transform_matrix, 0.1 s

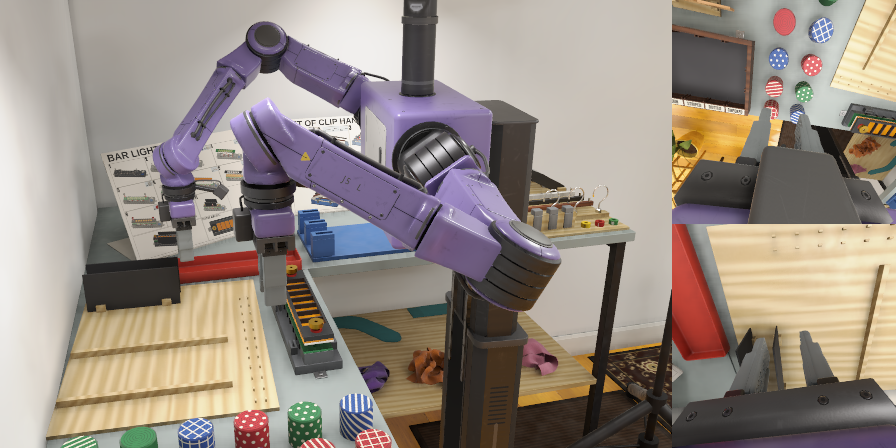R 514 -145 960, -1 0 -100, -16 99 0, 38. L 350 420 1133, 0 0 -100, 10 -99 0, 32. Base. Camera 378 1251 1540, -13 -93 -36, -99 14 -1
right matrix: -0.987 -0.160 -0.007 0.514 -0.160 0.987 -0.001 -0.145 0.007 0.000 -1.000 0.960; gripper: 0.038
left matrix: 0.994 0.105 0.002 0.350 0.105 -0.994 -0.003 0.420 0.001 0.004 -1.000 1.133; gripper: 0.032
base: 0.000 0.000 0.000

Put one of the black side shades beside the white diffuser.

right matrix: -0.995 -0.098 0.002 0.575 -0.098 0.995 -0.003 -0.152 -0.002 -0.003 -1.000 0.955
left matrix: 0.995 0.105 0.001 0.350 0.105 -0.995 -0.004 0.421 0.000 0.004 -1.000 1.132
